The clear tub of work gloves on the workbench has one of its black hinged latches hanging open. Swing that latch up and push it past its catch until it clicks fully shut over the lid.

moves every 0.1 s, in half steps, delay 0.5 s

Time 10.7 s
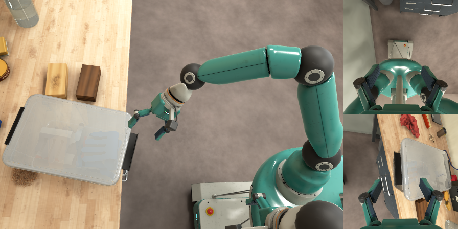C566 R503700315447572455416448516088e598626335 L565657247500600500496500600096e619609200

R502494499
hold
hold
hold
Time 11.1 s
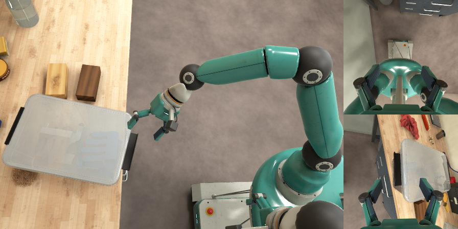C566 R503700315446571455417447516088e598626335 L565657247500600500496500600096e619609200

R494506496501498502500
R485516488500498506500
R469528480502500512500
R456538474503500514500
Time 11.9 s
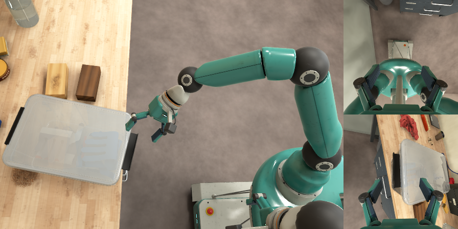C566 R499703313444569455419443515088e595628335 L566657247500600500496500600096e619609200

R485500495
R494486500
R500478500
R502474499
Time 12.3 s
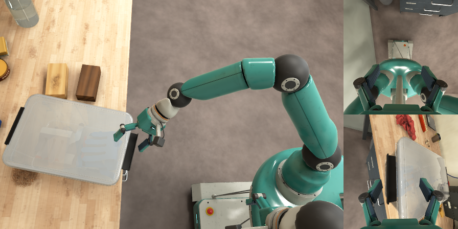C566 R490711308438565456424437513088e586634333 L565657247500600500496500600096e619609200

R498472501
R494474502
R490478502499500496500
R490484502497500491500
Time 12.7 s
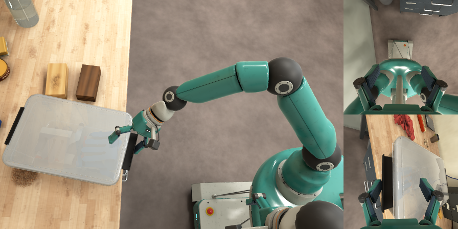C566 R488710307438565456424436513089e585635333 L565657247500600500496500600096e619609200

R493492503496504484500
R496496506497506482460
R506496504497508482460
R517498504496512482460
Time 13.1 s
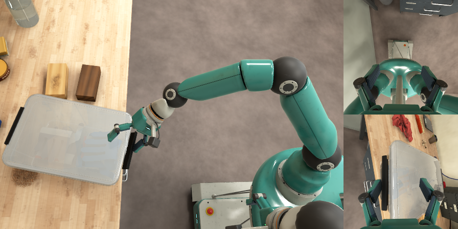C566 R487705307438565456424437513088e586633332 L565657247500600500496500600096e619609200

R522500502495514481460
R522502501495514481460
R513502495496510482467
R509506490494506483500
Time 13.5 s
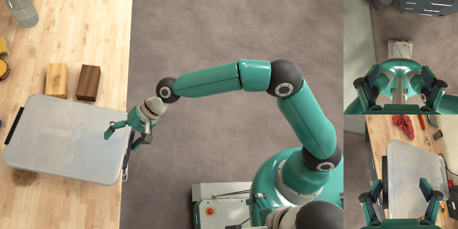C566 R486705308445571456418446517088e584635331 L565657247500600500496500600096e619609200

R504514492495504487500
R502524493497502491481
R502534493498500490500
R501544491498498488500
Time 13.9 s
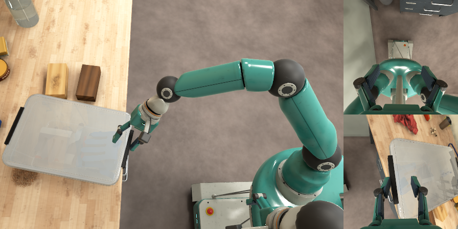C566 R490705308451576458413458527043e585634330 L566657247500600500496500600096e619609200

R497546493496498482500
R495544493493498475500
R491544493491496471500
R489544493493496469500
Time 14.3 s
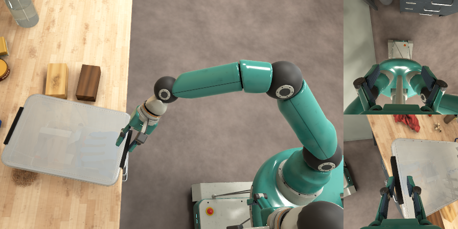C566 R490706307454578458412465531029e584635330 L566656247500600500496500600096e619609200

R487544494493498469500
R485544493491498469500
R483544494490500474500
R483542496494500477511 L490500502
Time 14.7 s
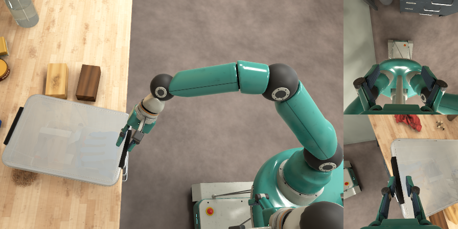C566 R490705308461580455409474532025e580639329 L567656247499600500496500600096e619609200

R492506501501500502500 L490502502
hold
hold
hold
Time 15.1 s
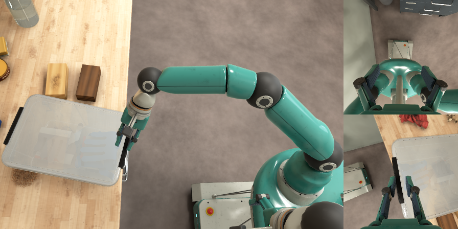C566 R489704308474583450406490532024e573647327 L567656247499600500496500600096e619609200

R502504499499500498488
L498498501
hold
hold
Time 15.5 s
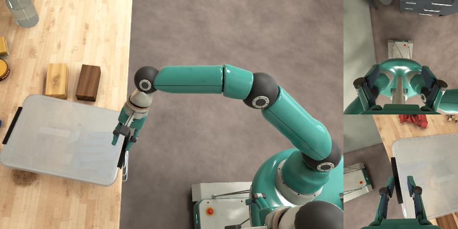C566 R487705308473583451406488532035e574646328 L566657247500600500495500600096e619609200

hold
R500506500
hold
hold
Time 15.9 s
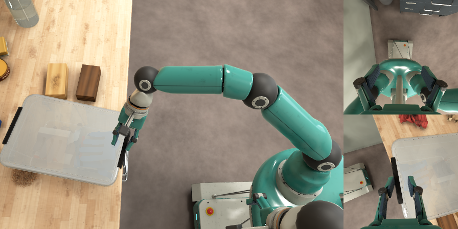C566 R488705308473583451406488532030e574646328 L566657247500600500496500600096e619609200

R502498499500500500518
R504490499500500500540
R506480500499498498540
R511470500500498500540
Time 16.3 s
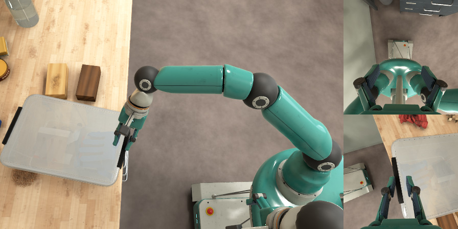C566 R488704308473583451406488532027e574646328 L566657247500600500496500600096e619609200

R519460506502498499540
R531452514504496499540
R543450529507492497534
R553454540511488494500
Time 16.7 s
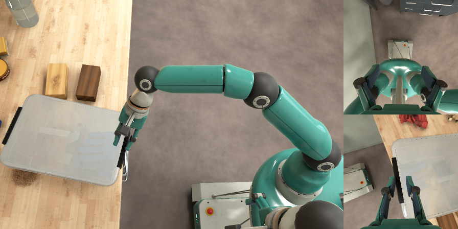C566 R488703308473583451406489532036e575645328 L565657247500600500495500600096e619609200

R552460543511488494500
R546464538509490495500 L502498499
R535474530507492495500
R524482519
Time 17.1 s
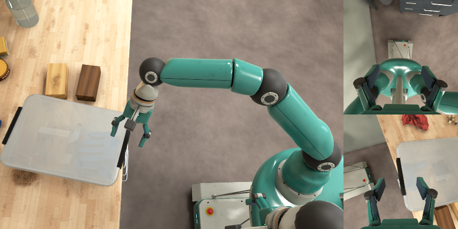C566 R494694311476585452405489528090e579639329 L565657247500600500496500600096e619609200

R512492508502498499500
R503496503502498499500
hold
hold
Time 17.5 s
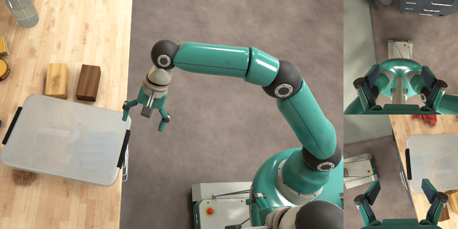C566 R503687318482588456403490521096e584635330 L565657247500600500496500600096e619609200

hold
hold
hold
hold
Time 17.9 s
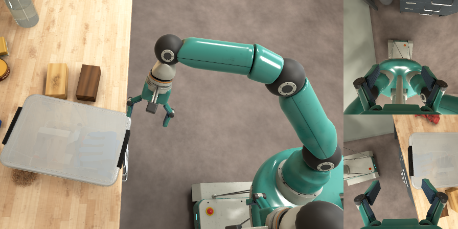C566 R505686320483589457402491519096e585634331 L565657247500600500496500600096e619609200

hold
hold
hold
hold
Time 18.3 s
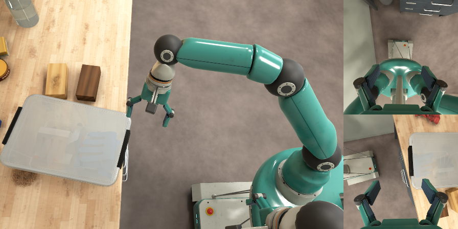C566 R505686320483589457402491519096e585634331 L565657247500600500496500600096e619609200

hold
hold
hold
hold
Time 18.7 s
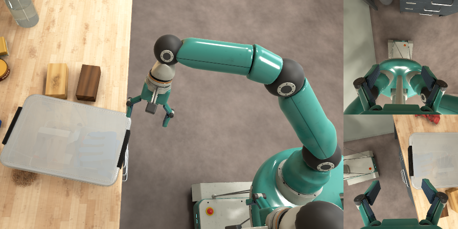C566 R505686320483589457402491519096e585634331 L565657247500600500496500600096e619609200

hold
hold
hold
hold
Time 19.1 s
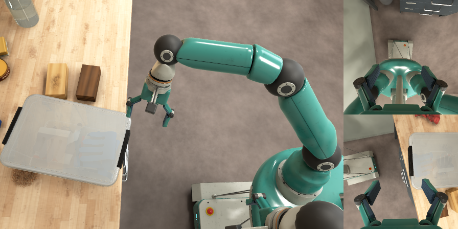C566 R505686320483589457402491519096e585634331 L565657247500600500496500600096e619609200

hold
hold
hold
hold
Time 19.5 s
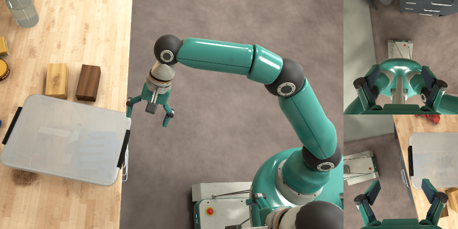C566 R505686320483589457402491519096e585634331 L565657247500600500496500600096e619609200

done
